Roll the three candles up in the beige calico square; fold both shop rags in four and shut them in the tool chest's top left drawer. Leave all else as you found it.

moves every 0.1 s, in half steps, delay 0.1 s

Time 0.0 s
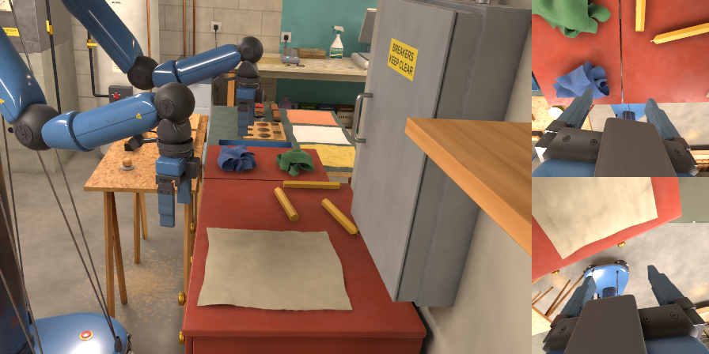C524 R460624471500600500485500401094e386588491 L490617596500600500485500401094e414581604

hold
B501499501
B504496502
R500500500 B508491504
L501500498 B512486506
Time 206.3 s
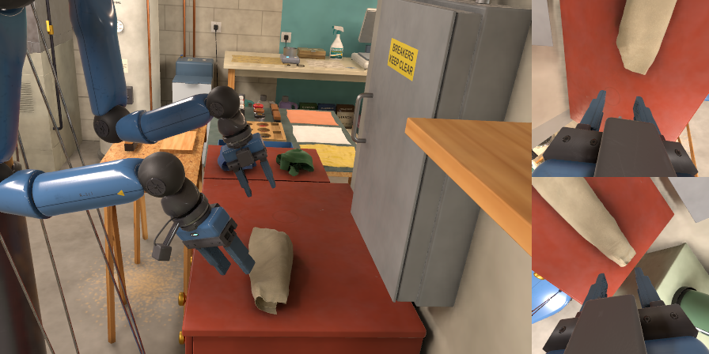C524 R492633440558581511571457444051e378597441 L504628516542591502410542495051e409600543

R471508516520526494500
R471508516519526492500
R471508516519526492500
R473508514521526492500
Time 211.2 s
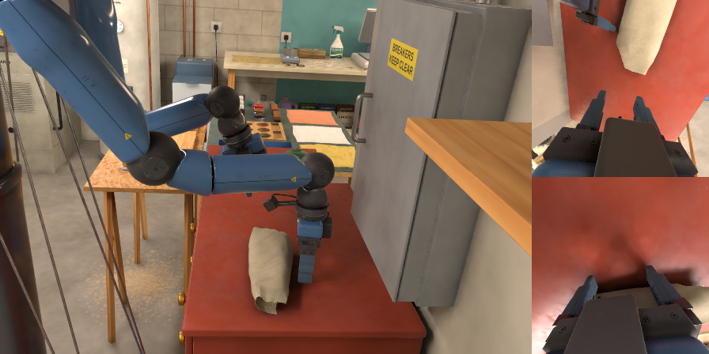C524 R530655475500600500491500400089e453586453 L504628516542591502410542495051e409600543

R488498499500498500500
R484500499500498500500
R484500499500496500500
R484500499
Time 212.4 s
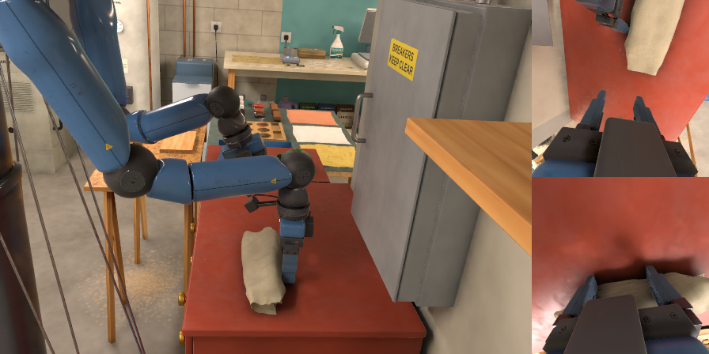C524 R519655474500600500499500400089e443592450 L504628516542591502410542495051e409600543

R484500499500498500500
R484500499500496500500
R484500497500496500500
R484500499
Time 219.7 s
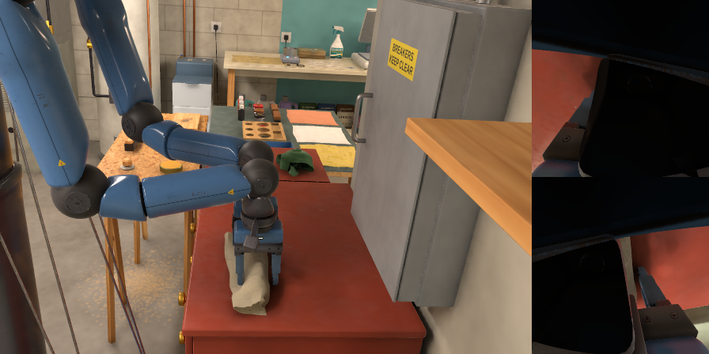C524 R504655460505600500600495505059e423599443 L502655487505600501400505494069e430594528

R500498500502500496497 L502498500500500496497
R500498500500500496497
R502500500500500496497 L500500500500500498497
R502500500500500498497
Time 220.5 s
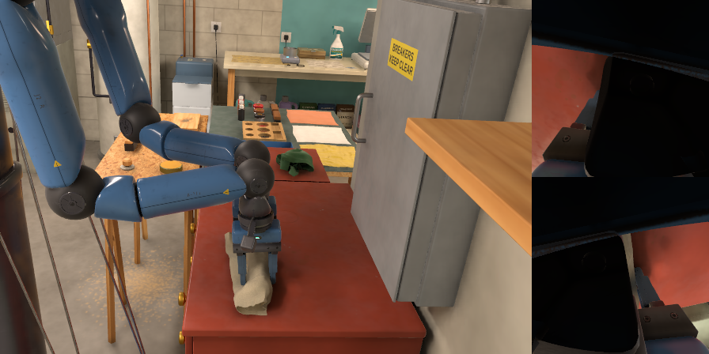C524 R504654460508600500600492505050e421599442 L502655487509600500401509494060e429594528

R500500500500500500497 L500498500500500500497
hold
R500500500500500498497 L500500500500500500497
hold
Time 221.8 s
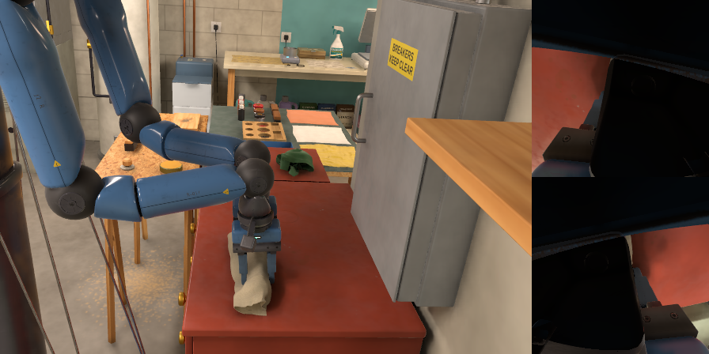C524 R504654460508600500600492505045e421599442 L502655487509600500401509494045e429594528

hold
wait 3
R500500500500500502500 L500500500500500504500
R500500500501500508500 L500498500501500508500
R500500500499500512500 L500498500499500510500
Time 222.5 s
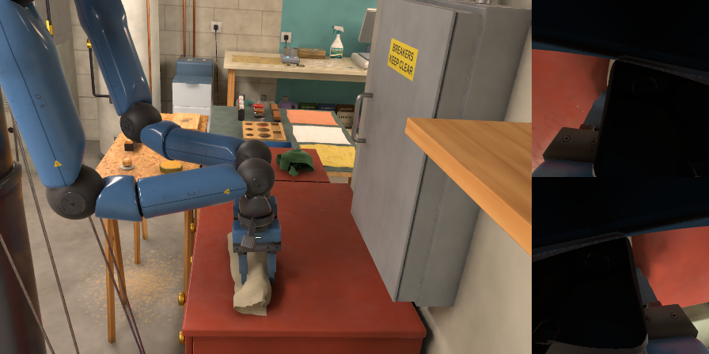C524 R504654460507600500600493505045e422599442 L502655487507600500400507494045e430594528

R500500500499500514497 L502498500499500514497
R500498502499500516500 L502498500499500518500
R500498500499500518500 L500498500499500518500
R500498500500500520497 L500496500499500518500
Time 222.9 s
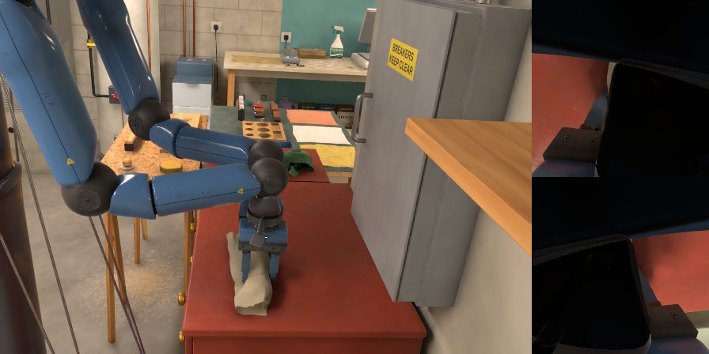C524 R504654460494600499600507505045e430597444 L503654487494600500400494494044e437591526

R500498500499500518500 L500496500497500518497
R500498500499500518497 L500498500497500518500
R500500500499500518500 L500498500499500518500
R500498500497500518500 L502498500499500518500
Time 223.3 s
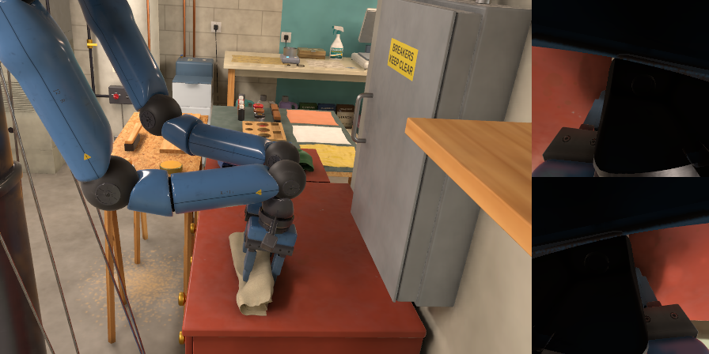C524 R504654460479598499598521505045e438595445 L503654487480598499402480494045e444586524

R500498500497500518500 L500498500499500518500
R502498502499500518500 L500498500499500518500
R500498500499500518500 L502498500499500518500
R500496500499500518500 L502496500499500518500
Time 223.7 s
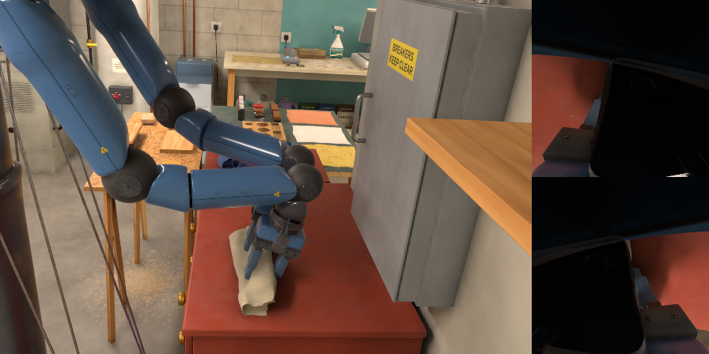C524 R505653460467595498594533505045e444592446 L503654487468595498406468495045e450582522

R500496500499500518500 L502494500499500518500
R502496500499500516500 L502494500499500516500
R502494500499500514500 L502494500499500514500
R500494500499500512497 L500494500499500512500
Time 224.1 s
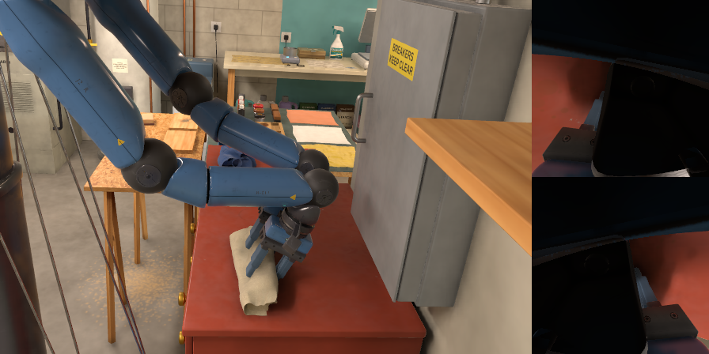C524 R505653460455589497589545504044e453587447 L503653487455589498411455495044e460572519

R500496500499500508500 L500496500499500508497
R500496500500500504497 L498496500498500504497
R498498500500500502500 L498496500500500502500e514480495
R498500500500500502497 L498500502500500500497e510486495
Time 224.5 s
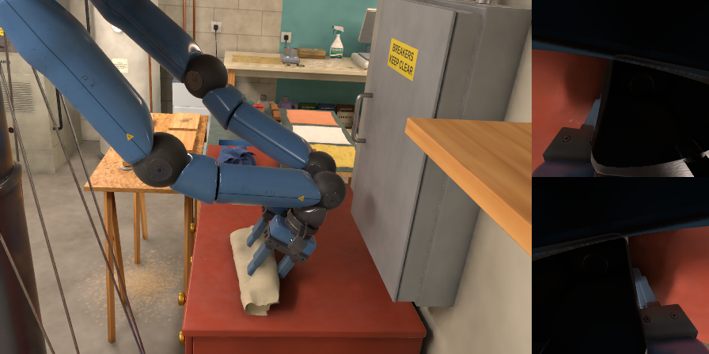C524 R505652460450587497587550504044e457584448 L503652487450587497413450495043e469561516

R500500500500500500497 L500500500500500500497e502494500
R500500500500500500497 Le498500500
L500500500500500500497
hold
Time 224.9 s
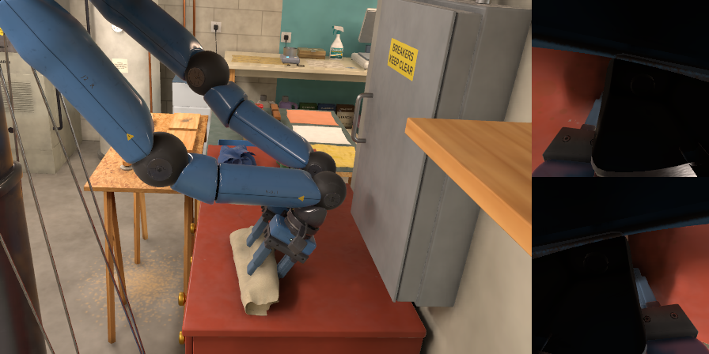C524 R505652460450586497586550505043e457584448 L503652487450587497414450495042e470560516

R500500500500500500497 L498500500500500500497
Le500498500
hold
L500500500
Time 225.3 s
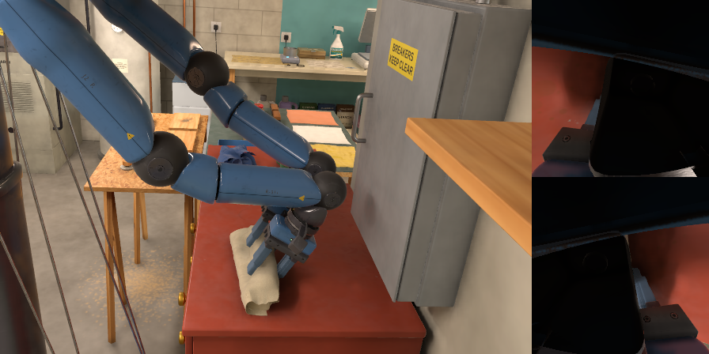C524 R505652460450586497586550505043e458584448 L503652487450587497414450495042e470560516

hold
hold
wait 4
R500500500500500498497
R502500500500500498490 L502500500
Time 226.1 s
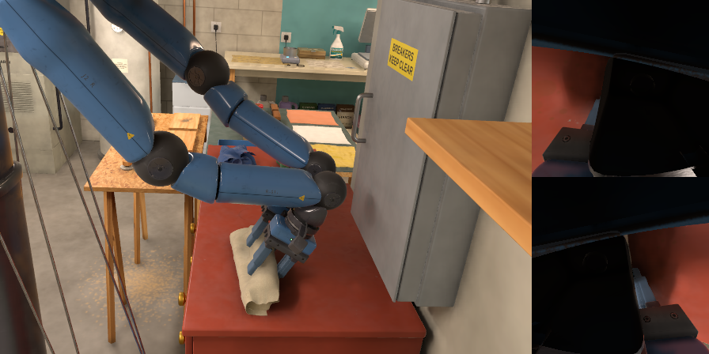C524 R505652460450587497586550505043e457584448 L503652487450587497414450495042e470559516

R502500500500500498490 L504500500500500498500
R504500500500500498504 L506500500502500496505e508492495
R506500500500500498500 L508500499e500502498
R508500501500500496509 L510498499500500496509e492520505
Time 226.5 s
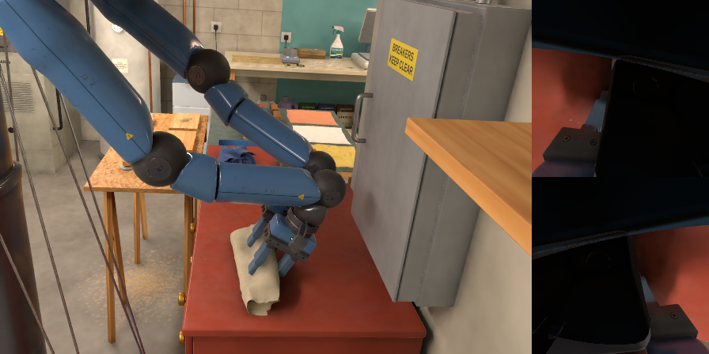C524 R505651460451587497587549505041e457584448 L504652487451587497413451495042e471558516

R510500501500500496500 L510500501500500496500e488520505
R510498501500500496503 L512498501500500494500e492512503
R510498501502500494500 L510498501502500494500e494510502
R512498501502500494500 L512496501502500494504e496506502
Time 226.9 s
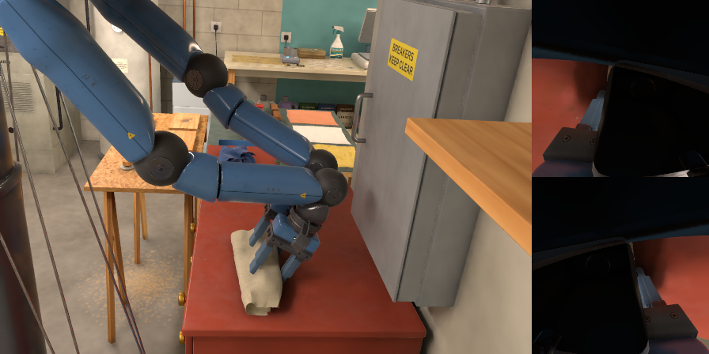C524 R508652461453588497588547505053e458584448 L506652487454589497411454495051e469561517

R514498499500500494500 L512498501500500494500e498506502
R516498501499500492500 L514498501500500494500e496506502
R514498501501500492500 L514498501502500494500e492510503
R512498501501500492503 L514498501501500492500e490516503
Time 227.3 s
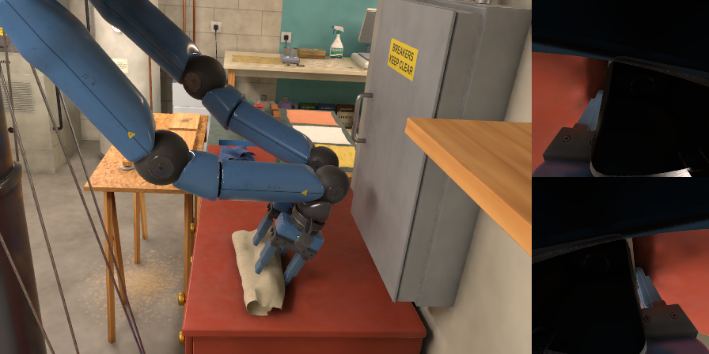C524 R511651461458591497591542505053e458583448 L509651488458591498409458495055e468563517

R514498501499500492500 L514500501499500490500e486520505
R514498501499500492500 L514498501499500490500e486518505
R512498501501500490500 L512498501501500490500e486520505
R510496501501500490503 L512496499501500490504e484522503
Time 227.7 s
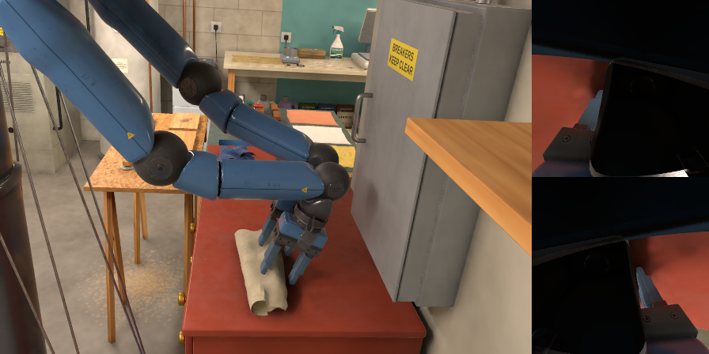C524 R514651461464593497593536505056e458584448 L512651488464593498407464495055e465566518

R510492501501500488500 L508494499501500490500
R506490500501500488504 L506490500501500488508
R502486500501500488500 L502486500501500486500
R500482500501500486504 L500482500501500486513
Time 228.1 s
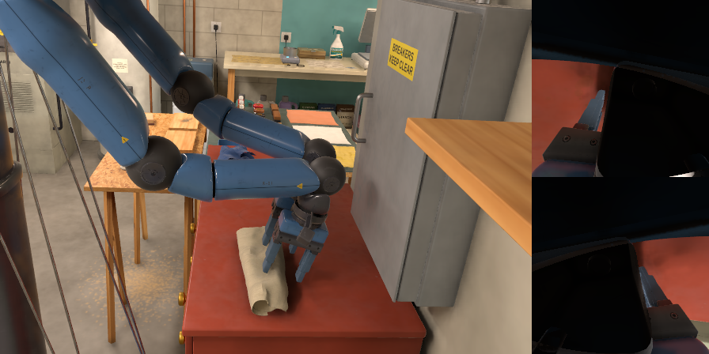C524 R516649461472596498596528505063e454586448 L515650488472596499404472494055e460572520

R498480500501500484500 L498480500501500486500
R498480500501500486504 L498480500501500486503
R498482500501500488500 L498482500501500486500
R498484500501500490500 L500486502501500490500
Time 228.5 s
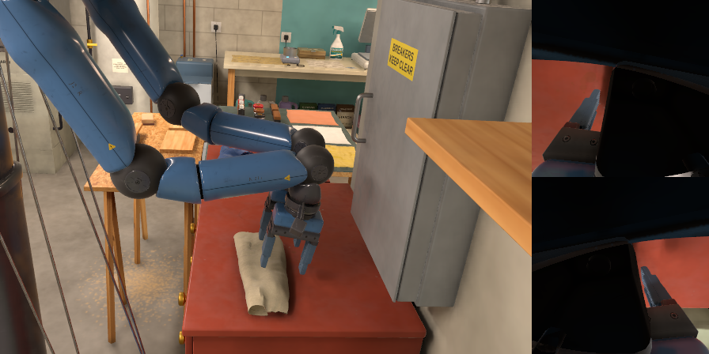C524 R516645461484599499599516505071e446591446 L515645488485599499401485494071e451581522

R500490500499500492500 L500490500500500494500
R502494500 L500494500500500496500
R500496500500500498500 L500496500
R500498500
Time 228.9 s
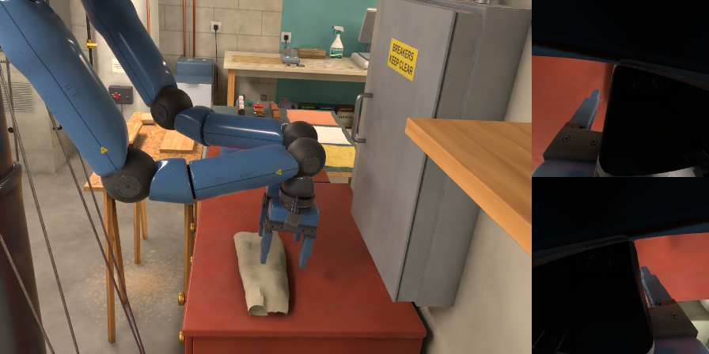C524 R516643461489599499599511505071e444592446 L515643488489599499401489494071e449583523

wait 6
L498500500
hold
hold
hold
R498500500500500500497 L498498500500500498497
R494500500500500498500 L494498500500500498486
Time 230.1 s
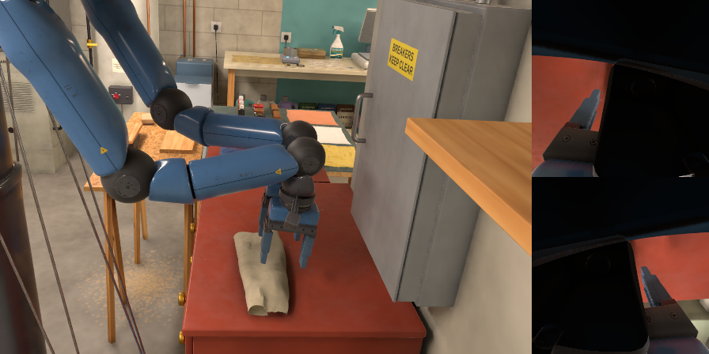C524 R516643461489599499599511505071e444592446 L514643488489599499401489494071e449583523

R490500499 L490500501500500498500
R486500499500500496474 L486500499500500496471
R484500499502500494500 L484500499502500494500
R480500500502500494473 L480502500502500496476
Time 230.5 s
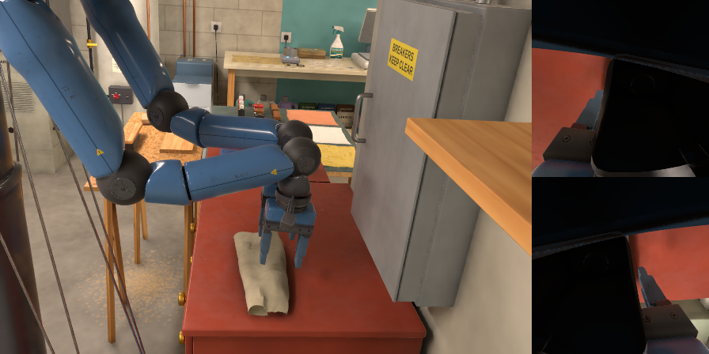C524 R514643461491600499599509505055e441593446 L513643488491600499401491494052e446585523

R480500500500500496500 L480502498500500496500
R480502500500500496488 L482502499500500496488
R484506499500500496500 L484504499500500496500
R486510499500500496492 L486508499500500496493
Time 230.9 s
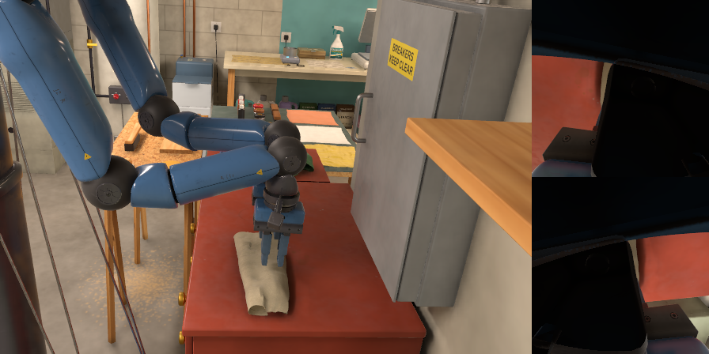C524 R510643461495600499600505505016e435596445 L508643488495600500400495494016e441588525

R490512499502500496500 L490512499502500496500
R492514499502500496500 L492514501502500496500
R492514501 L492514499500500496500
R494512500500500498493 L494514498500500496491
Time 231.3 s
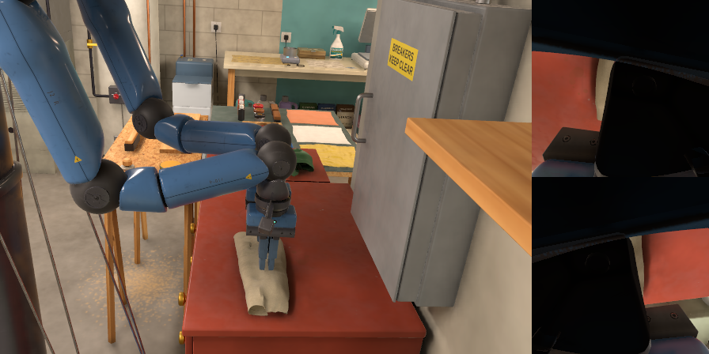C524 R508646460498600500600502505007e431597444 L506646488498600500400498494009e437590526

R496508500 L496510500
R498506500500500498500 L498504500
hold
hold
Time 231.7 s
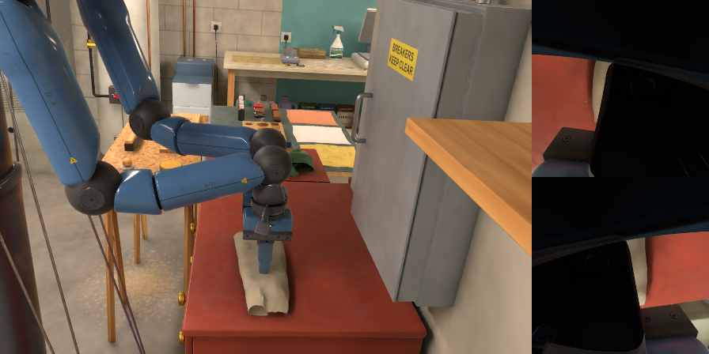C524 R507648461500600500600500505000e429598444 L505648487500600500400500494000e435591526

L500500500
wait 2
R498500500 L498502500
R498504500 L498504500
R500504500 L500504500
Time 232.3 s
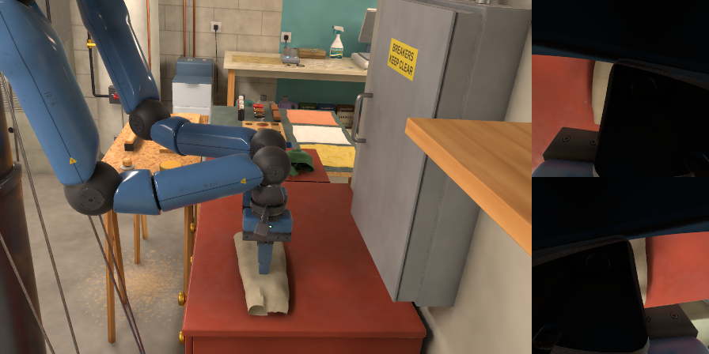C524 R506648461500600500600500505000e429598444 L505649487500600500400500494000e435591526

R500504500 L500504500
R500504500 L500504500
R500506500 L500506500
R500506500 L500504500
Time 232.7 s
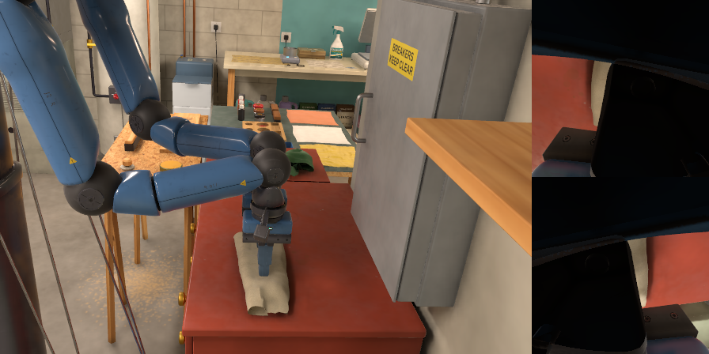C524 R507649461500600500600500505000e429598444 L505650487500600500400500494000e435591526

R500504500 L500504500
R500504500 L500504500
R498504500 L500504500
R498504500
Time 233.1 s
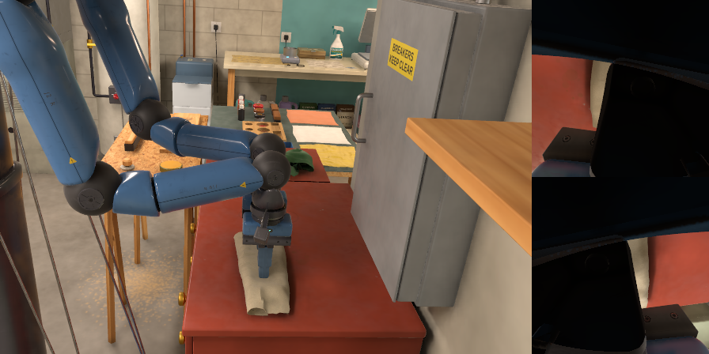C524 R506651461500600500600500505000e429598444 L505651487500600500400500494000e435591526

hold
R500500500
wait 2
R500502500 L500502500
L500504500
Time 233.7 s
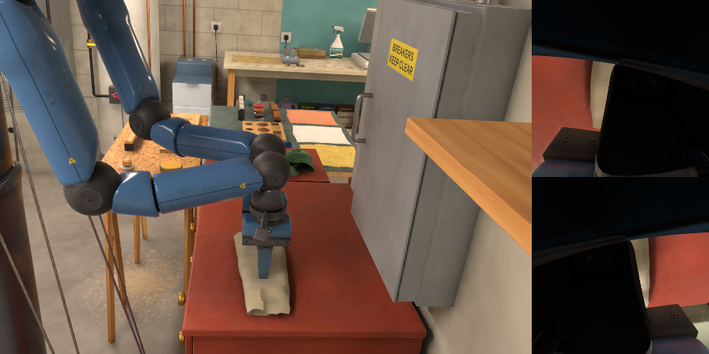C524 R506651461500600500600500505000e429598444 L505651487500600500400500494000e435591526

L500506500
R502504500
R506504500 L506506502
R512504501 L512506501
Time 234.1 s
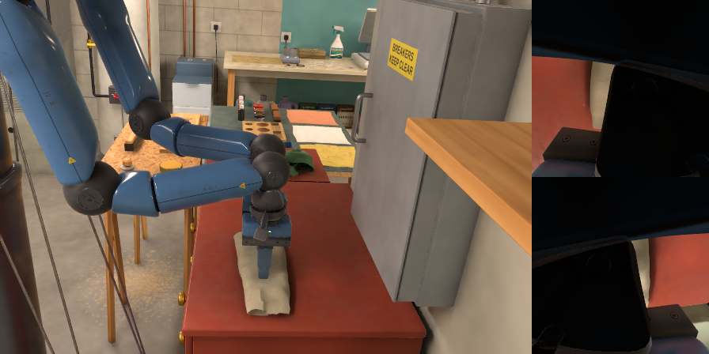C524 R507651461500600500600500505000e429598444 L505651487500600500400500494000e436591526

R518504501 L516504501
R520504500 L518506501
R518504501 L518506503
R516504501 L516504503
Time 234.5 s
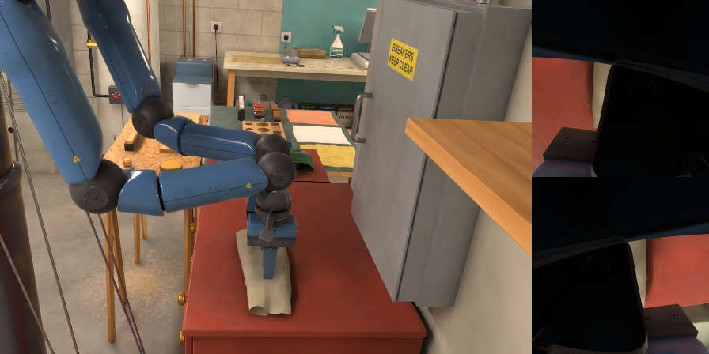C524 R509651461500600500600500505000e432597444 L508651487500600500400500494000e438590525

R516504501 L514504503
R516504501 L516504503
R518504501 L518504503
R518504501 L518504501
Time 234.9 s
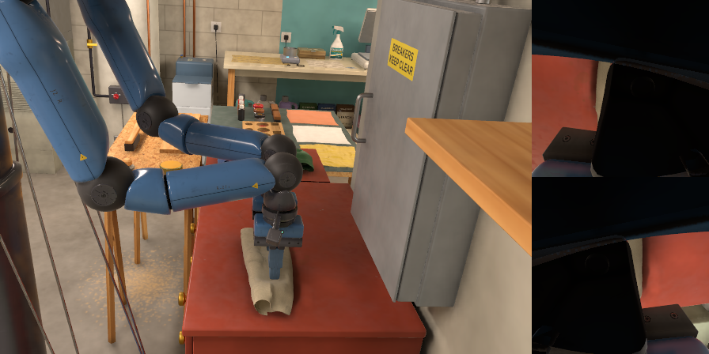C524 R513651461500600500600500505000e435596445 L511651488500600500400500494000e441588525

R518504501 L516504501
R516504501 L516506501
R518504501 L516504503
R518504501 L516504503
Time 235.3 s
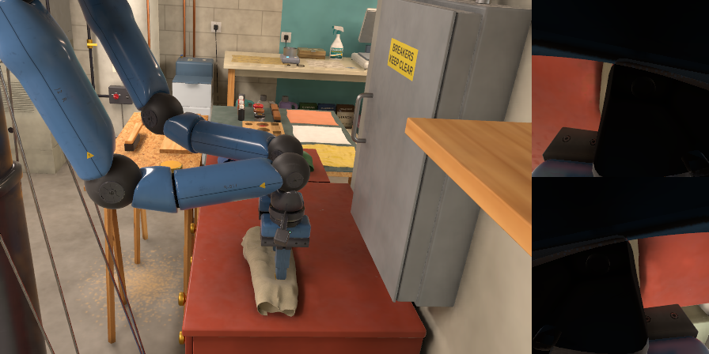C524 R516651461500600500600500505000e439594445 L515651488500600500400500494000e445586524

R516504501 L518504501
R516504501 L518504501
R518504501 L516504503
R518504501 L516504503
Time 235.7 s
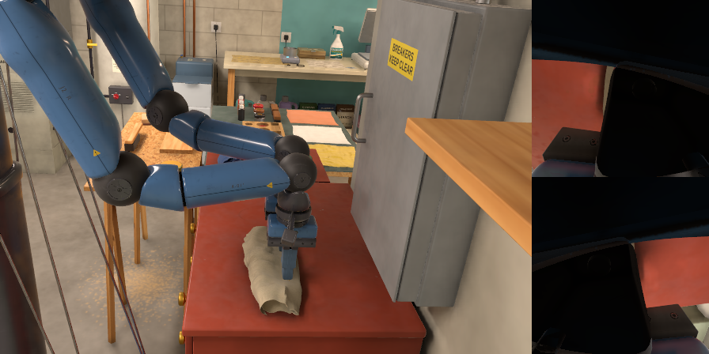C524 R519651461500600500600500505000e441593446 L518651488500600500400500494000e447584523

R516504501 L516504503
R516504501 L518504503
R516504501 L518504501
R518504501 L516504501
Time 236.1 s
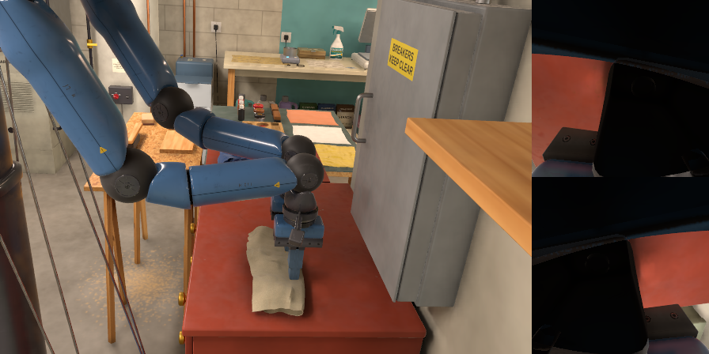C524 R523651461500600500600500505000e445592446 L521651488500600500400500494000e450582522

R518504501 L516504501
R516504501 L516504501
R516504501 L516502503
R514502501 L514500501
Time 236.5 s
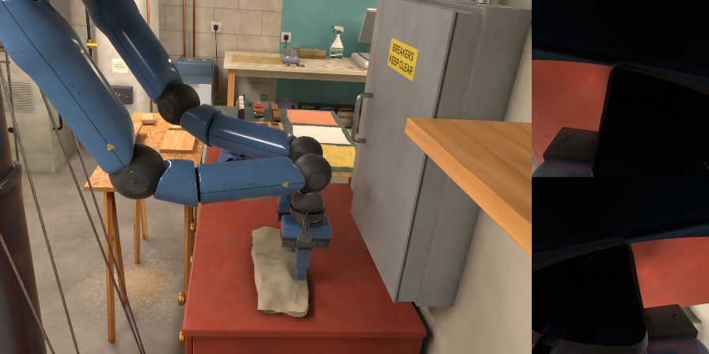C524 R527651462500600500600500505000e449589447 L525652488500600500400500494000e455578521

R508500499 L508498499
hold
hold
hold
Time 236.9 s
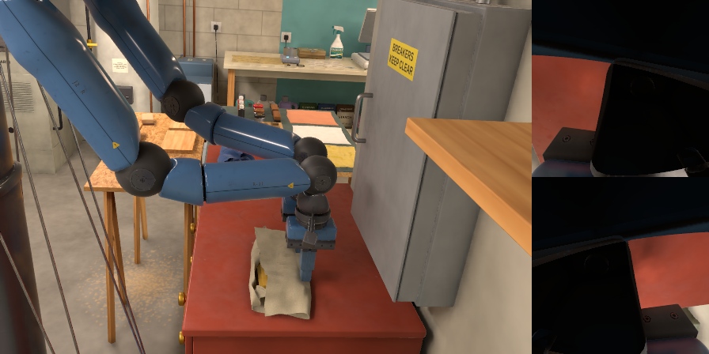C524 R529652462500600500600500505000e450589447 L527652488500600500400500494000e456577521

hold
hold
R500494500 L500496500
R498488500 L498488500
